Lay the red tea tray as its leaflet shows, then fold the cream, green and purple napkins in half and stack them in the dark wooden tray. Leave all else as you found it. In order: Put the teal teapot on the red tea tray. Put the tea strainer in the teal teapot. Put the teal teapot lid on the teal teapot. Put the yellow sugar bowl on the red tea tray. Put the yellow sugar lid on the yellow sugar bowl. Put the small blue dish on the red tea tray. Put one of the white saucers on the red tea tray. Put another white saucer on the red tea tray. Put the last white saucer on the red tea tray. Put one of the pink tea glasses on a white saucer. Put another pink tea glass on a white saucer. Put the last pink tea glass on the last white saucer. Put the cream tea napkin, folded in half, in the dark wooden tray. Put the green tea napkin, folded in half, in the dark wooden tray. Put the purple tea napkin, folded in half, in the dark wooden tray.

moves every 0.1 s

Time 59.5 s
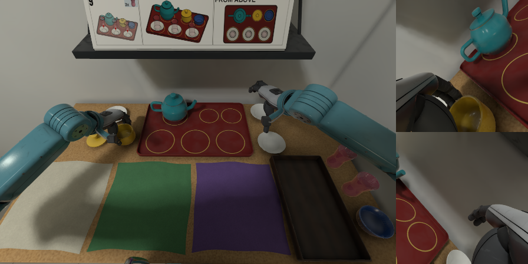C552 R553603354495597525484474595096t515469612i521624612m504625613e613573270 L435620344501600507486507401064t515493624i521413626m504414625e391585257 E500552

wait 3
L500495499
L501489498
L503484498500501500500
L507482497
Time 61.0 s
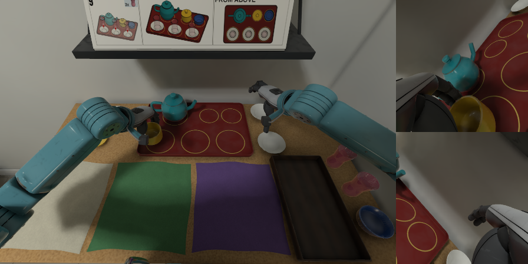C552 R553603354495597525484474595096t515469612i521624612m505625613e613573270 L464613339502600507472507404064t515493624i521413626m504414625e404590267 E500552

L542500502500508500500
L542500503500508499500
L543500503500508499500
L542500503500508500500
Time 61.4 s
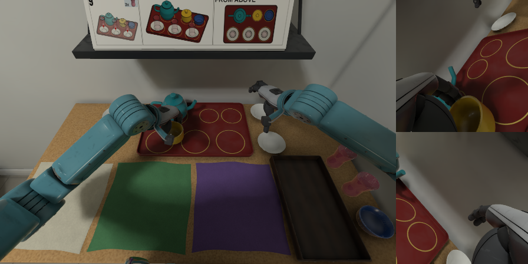C552 R553603354495597525484474595096t515469612i521624612m505625613e613573270 L483613340503600506461507408064t514493624i521413626m504414625e417592274 E500552

L540501508500508500500
L538501515500507500500
L533501524500506500500
L528501530501506499500
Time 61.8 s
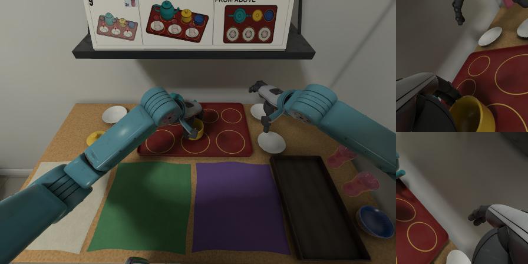C552 R553603354495597525484474595096t515469612i521624612m505625613e613573270 L498613344503600506452506413064t514493624i521413626m504414625e430589282 E500552

L525502532501506499500t502483499m501507499
L523502531500505500500
L520502529500504500500
L517502527501504499500
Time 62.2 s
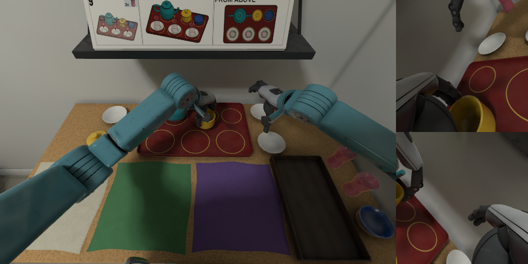C552 R553603354495597525484474595096t515469612i521624612m505625613e613573270 L510614359503600505444506417064t515493625i521414626m504414625e442582289 E500552

L511503525
L506503523501501499500
L503503521
L502503517e507484509
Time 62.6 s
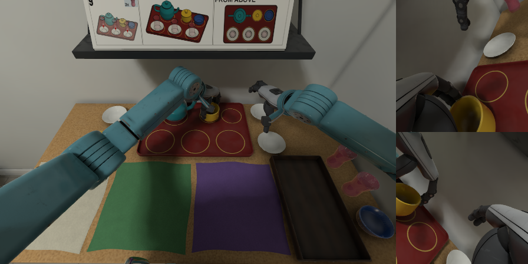C552 R553603354495597525484474595096t515469612i521624612m505625613e613573270 L513616369504600506442507419064t515493625i521414626m504414625e449576293 E500552

L500503513500500500500e505485508
L499502510e504489506
L500501505
hold
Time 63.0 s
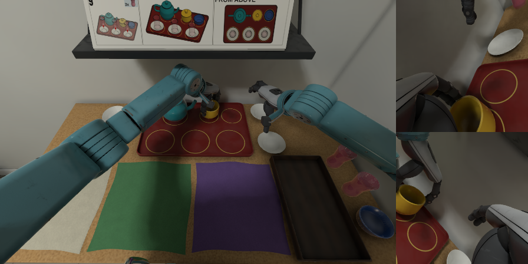C552 R553603354495597525484474595096t515469612i521624612m505625613e613573270 L514617373504600505442507419064t515493625i521414626m504414625e451571296 E500552

hold
L500500500
L500502501
L500503501e499497501
L500503500e498496502
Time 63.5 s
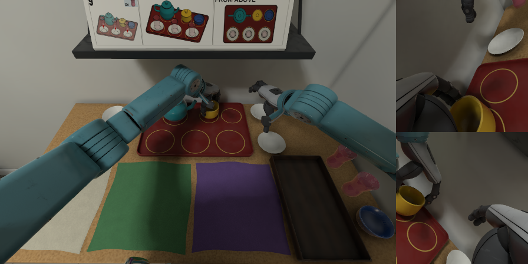C552 R553603354495597525484474595096t515469612i521624612m505625613e613573270 L514618373504600506442507419064t515493625i521414626m504414625e451571296 E500552

L499503500e498497502
L500503501e498498501
L500503501501499500500e499498501
L500504500e499498501
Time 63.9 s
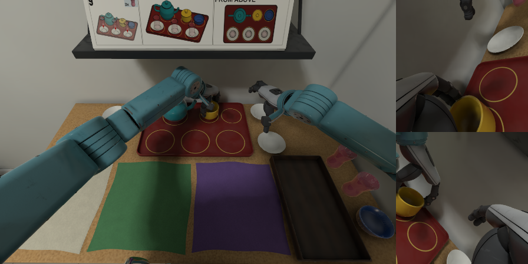C552 R553603354495597525484474595096t515469612i521624612m504625613e613573270 L513619374504600506443507418064t515493625i521414626m504414625e451570296 E500552

L500503500500500500500e499498501
R500500500 L500500500500500500500
hold
hold
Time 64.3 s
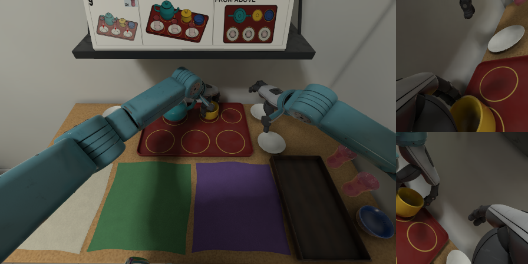C552 R553603354495597525484474595096t515469612i521624612m505625613e613573270 L513619374504600507443508418064t515493625i521414626m504414625e450569297 E500552

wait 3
Lt500484499i499510500
Lt500492500i500505500m500503500
Lt500501500i500499500m500499500
hold
Lt500501500i500498500m500498500
Lt500502500i500498500m500498500
Lt500503500i500497500m500497500
Lt500509500i500492500m500491500
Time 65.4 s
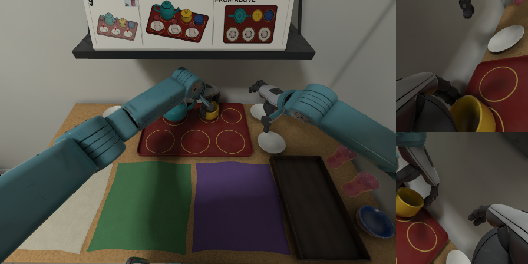C552 R553603354495597525484474595096t515469612i521624612m505625613e613573270 L514620374504600507443508418072t515497625i521409626m504410625e450569297 E500552

Lt500509500i500492500m500491500
Lt500506500
hold
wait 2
L499497499501501499500
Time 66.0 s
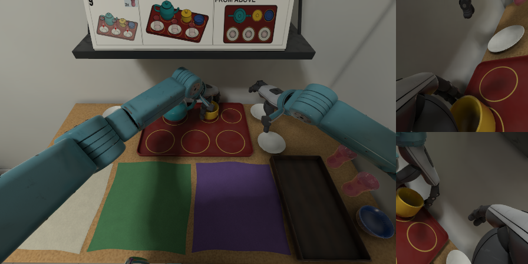C552 R553603354495597525484474595096t515469612i521624612m505625613e613573270 L514620374504600507443508418088t515505625i521402626m504402625e450569297 E500552

L499493499503501498500
L499490499505500496500
L499488497506500495500
L498486490507499494500t500496501i500503501m500502500
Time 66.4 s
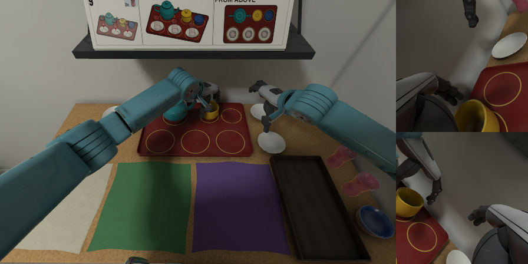C552 R553603354495597525484474595096t515469612i521624612m504625613e613573270 L513615373509599513443516420088t515505625i521402626m504402625e444572296 E500552

L497484480507498494500t500498500i500502500
L495485468505497496500t500497500i500502500
L492488460503495498500t500501499i500499499m500502500
L485491459501493499500t500501500m500501500
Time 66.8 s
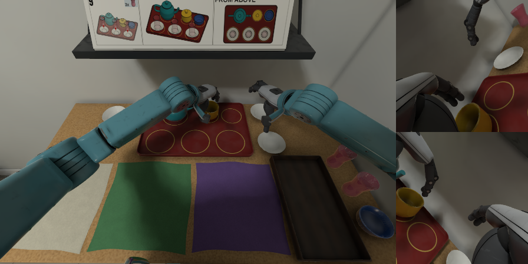C552 R553603354495597525484474595096t515469612i521624612m504625613e613573270 L511609361514596522448526419082t515501625i521404626m504404625e432580290 E500552

L477494462500493500500t500496500i500503500m500503500
L467496469499492501500t500498500i500502500
L460498475498492501500t500494500i500505500m500505500
L457500478498492501500i500505500m500505500
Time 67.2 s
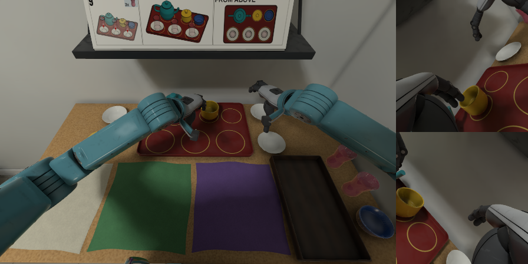C552 R553603354495597525484474595096t515469612i521624612m505625613e613573270 L498607347512596523458526413077t515499625i521407625m504407625e419586282 E500552

L456500480498491501500i500505500m500505500
L455500486497491501500t500497500i500505500m500505500
L453501493498492501500t500497500i500505500m500505500
L451502497498492501500t500497500i500505500m500505500e467490482
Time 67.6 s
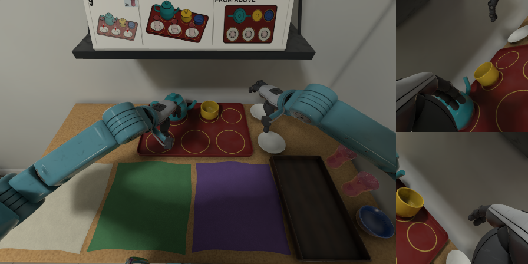C552 R553603354495597525484474595096t515469612i521624612m504625613e613573270 L478606341508597523469524408066t515495625i521413625m504414625e405586273 E500552

L451502499498492501500t500497500i500505500m500505500e468487482
L451501501499492501500t500497500i500505500m500504500e470487482
L452501501499492501500t500496500i500505500m500505500e472487481
L452501501499491500500t500496500m500503500e473485480
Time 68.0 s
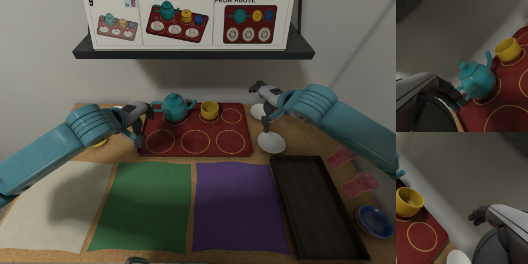C552 R553603354495597525484474595096t515469612i521624612m504625613e613573270 L457607341505598522480522405057t515491625i521420625m504419625e392581265 E500552

L452501501499491500500t500496500i500504500m500504500
L452502500499492501500t500496500
L452501501499492501500t500496500i500503500m500503500
L454501501499492500500t500496500i500502500m500502500
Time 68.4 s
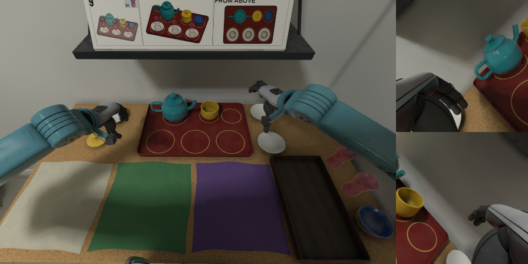C552 R553603354495597525484474595096t515469612i521624612m504625613e613573270 L439608341502598521491521403049t515487625i521423625m504423625e381574256 E500552

L457503501499493500500t500496500i500502500m500502500
L462506500500494501500t500495500
L466509501500495501500i500503500m500502500
L470510501500495500500t500498500i500501500
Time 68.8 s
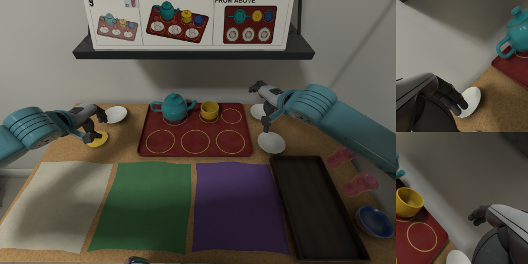C552 R553603354495597525484474595096t515469612i521624612m505625613e613573270 L421610341500598520501520402042t515482625i521425625m504425625e375567249 E500552

L474509501500496500500t500497500i500502500
L478507500500497500500t500492498i500505499m500503499
L482506500500497500500t500499500i500501500m500501500
L490504500i500499500
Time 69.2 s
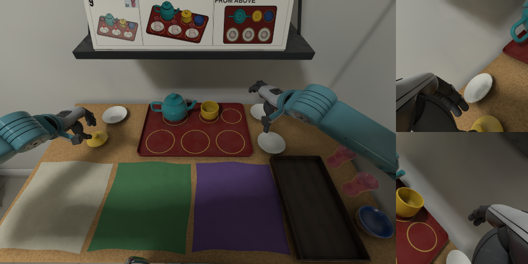C552 R553603354495597525484474595096t515469612i521624612m505625613e613573270 L409613342499598520507520402033t515476624i521430625m504428625e373564246 E500552

hold
Lm500499500
hold
hold
L500503501
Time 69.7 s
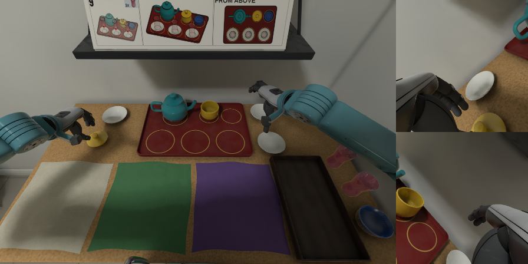C552 R553603354495597525484474595096t515469612i521624612m505625613e613573270 L408614342499598520507520402037t515479625i521427625m504427625e373564246 E500552

L500506501m500501500
L501509501
L501510501t500499500
L501510500499499500500
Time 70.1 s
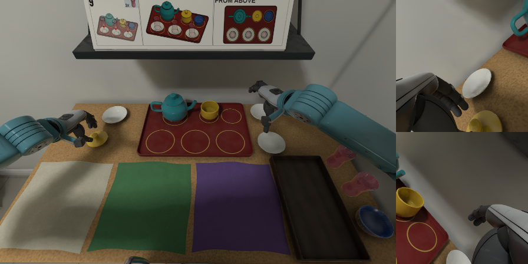C552 R553603354495597525484474595096t515469612i521624612m504625613e613573270 L408618342499598520507520402037t515479625i521427625m504428625e374566246 E500552

L500510500
L500509501
L500508501i500501500
L501507501
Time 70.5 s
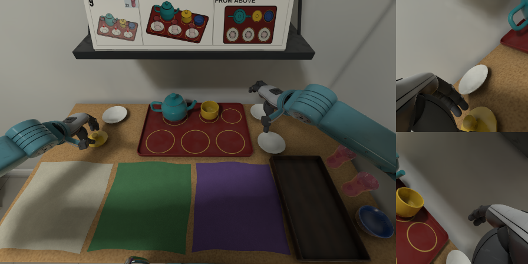C552 R553603354495597525484474595096t515469612i521624612m505625613e613573270 L409621343498598519508519402036t515479625i521428625m504428625e375569246 E500552

L501505500
L500503500
hold
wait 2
Lt500494500i500505500m500505500
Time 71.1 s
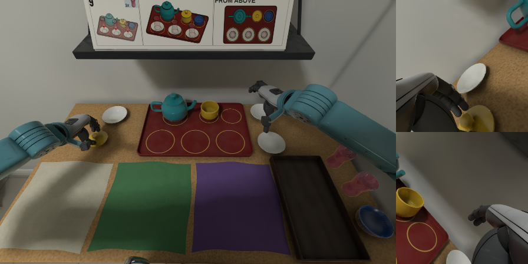C552 R553603354495597525484474595096t515469612i521624612m504625613e613573270 L409623343498598519508519402036t515479625i521428625m504428625e376570246 E500552

Lt500488500i500511500m500511500
Lt500488500i500511500m500512500
Lt500497499i500501500m500501500
Lt500495498i500502499m500499499
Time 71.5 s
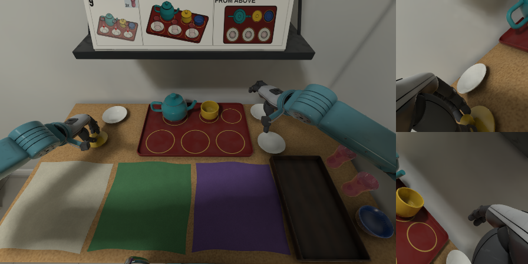C552 R553603354495597525484474595096t515469612i521624612m504625613e613573270 L409622343498598519508519402017t515469625i521437626m504437626e375570246 E500552

Lt501492497i500504498m500500499
Lt501490497i500507498m500504499
Lt500495499i500504499m500503500
hold
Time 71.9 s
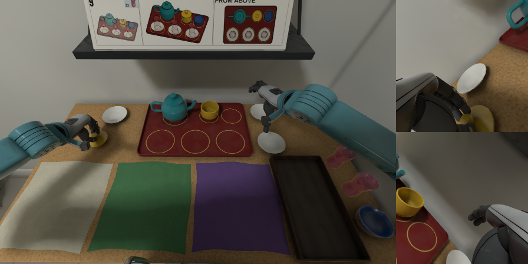C552 R553603354495597525484474595096t515469612i521624612m505625613e613573270 L409622343498598519508519402014t515467623i521438625m504437625e375570246 E500552

hold
Lm500502499
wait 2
L500495500
L500490500
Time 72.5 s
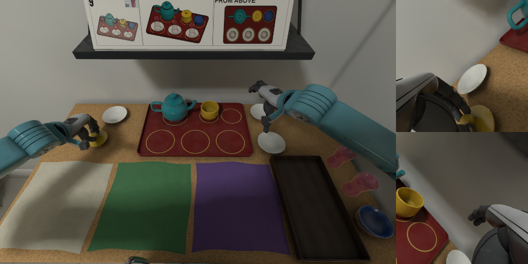C552 R553603354495597525484474595096t515469612i521624612m505625613e613573270 L409621343498598519508519402015t515467624i521438625m504437625e375569246 E500552

L502485500500501500500
L505482500e496490504
L510482501500502500500
L515484502500504500500
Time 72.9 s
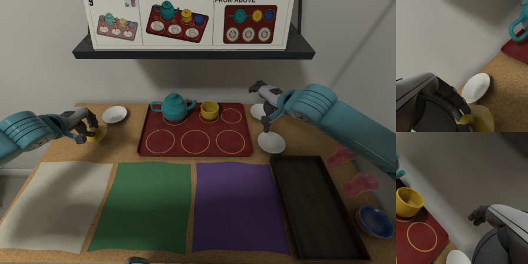C552 R553603354495597525484474595096t515469612i521624612m505625613e613573270 L412614343499598519505520402015t515467624i521438625m504437625e374566247 E500552

L518488502500504500500
L518491501501504500500
L515493501501504500500
L512494501500503500500
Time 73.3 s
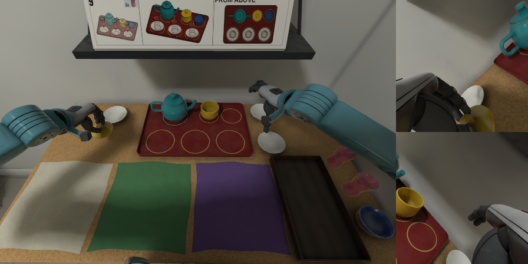C552 R553603354495597525484474595096t515469612i521624612m505625613e613573270 L419610344500598520500520402015t515467624i521438625m504437625e375567250 E500552

L507496501
hold
hold
hold
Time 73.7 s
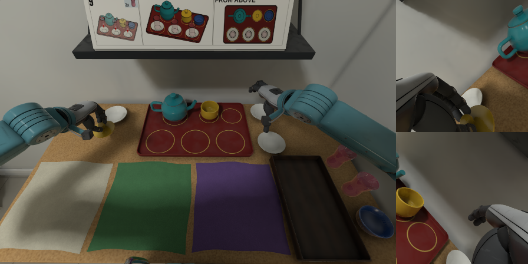C552 R553603354495597525484474595096t515469612i521624612m505625613e613573270 L420609344500598520499520402015t515467624i521438625m504437625e376568251 E500552

L509499499501502500500
L520499498501504500500
L528499498501505500500
L532499498501505500500
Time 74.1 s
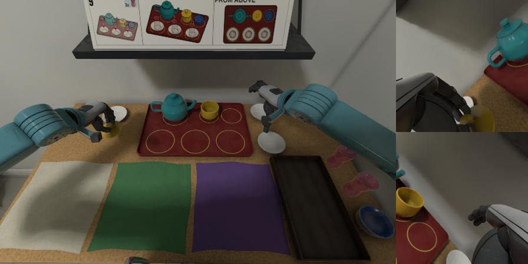C552 R553603354495597525484474595096t515469612i521624612m505625613e613573270 L429609343501598521493521403015t515467624i521438625m504437625e378570253 E500552

L538498498501506500500
L543498497501507499500
L546498497501508499500
L547498496502508500500
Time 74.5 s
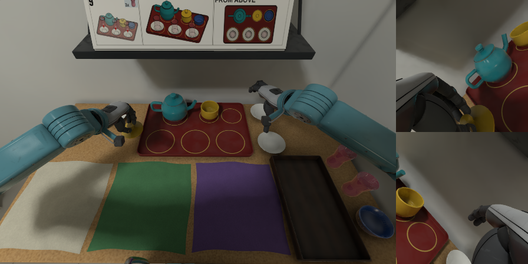C552 R553603354495597525484474595096t515469612i521624612m505625613e613573270 L448608342504597523483523404015t515467624i521438625m504437625e386578259 E500552

L547498497502508500500e523513518
L546498498501508499500e524511519
L546498500501508499500e527512520
L547499502501508500500e530512521
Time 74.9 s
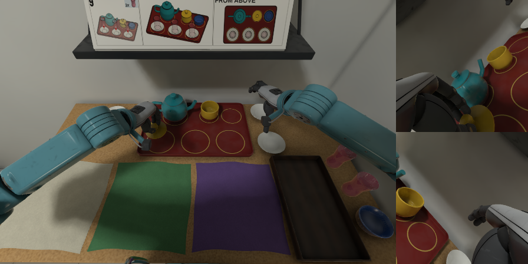C552 R553603354495597525484474595096t515469612i521624612m505625613e613573270 L468607341507597524472525407015t515467624i521438625m504437625e396584267 E500552

L547499504501507500500e532509521
L547499504501507499500
L546499504501508499500
L546499505500508500500t501493498m500503499
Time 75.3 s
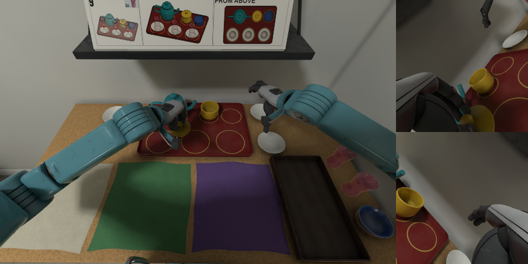C552 R553603354495597525484474595096t515469612i521624612m505625613e613573270 L489607343510597524462526411015t515467624i521438625m504437625e410587276 E500552

L544498511500507500500
L541499517501507499500i499504499
L534499525501506499500t501492498i499505499
L526499531500504500500t501491498m501503499
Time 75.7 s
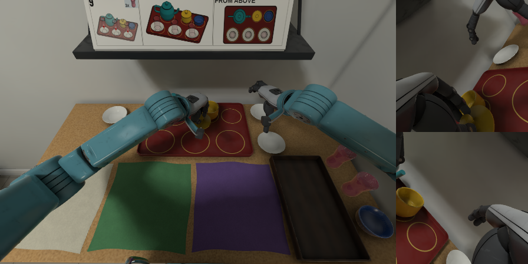C552 R553603354495597525484474595096t515469612i521624612m505625613e613573270 L504607350512597523455526415014t515467624i521438625m504437625e425586284 E500552

L521499532500503500500m501504499
L518499530500503500500
L513500528e518485514
L507500526500501500500
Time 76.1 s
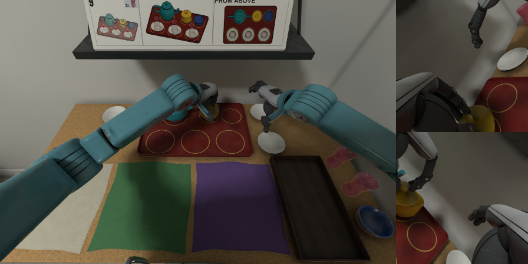C552 R553603354495597525484474595096t515469612i521624612m505625613e613573270 L513607364512597522451525417014t516466624i521438625m504437625e435580291 E500552

L503501523499500500500
L501501520499500500500
L501501515499500500500
L500501511t500493498i500504499
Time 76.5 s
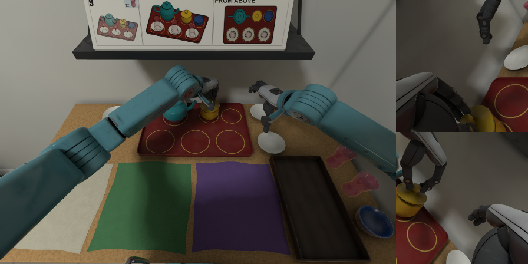C552 R553603354495597525484474595096t515469612i521624612m504625613e613573270 L513608372512597520450523416014t516466624i521438625m504437625e441575294 E500552

Lt500494498i500503499m500503498
hold
Lm500503499
hold
